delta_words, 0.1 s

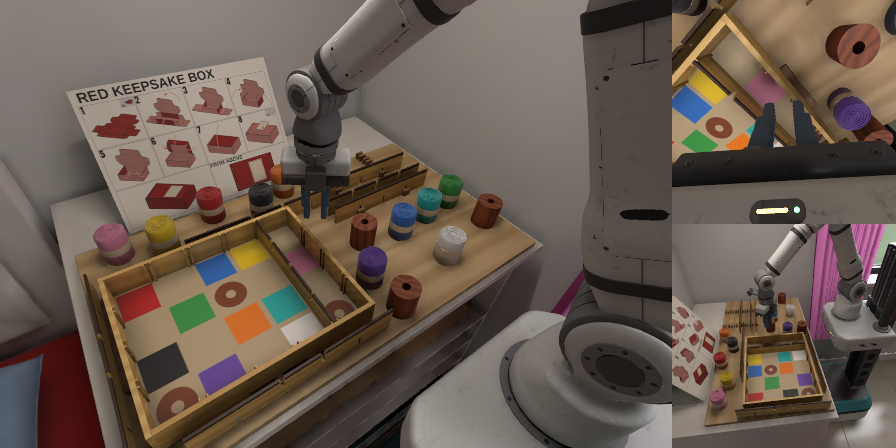R -15 446 512, 0 100 -1, 100 0 1, 20. Base. Camera 593, 3 68 73, 100 -5 0

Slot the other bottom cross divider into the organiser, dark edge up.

R right 23 down 1 away 36 cw 10 B500500500
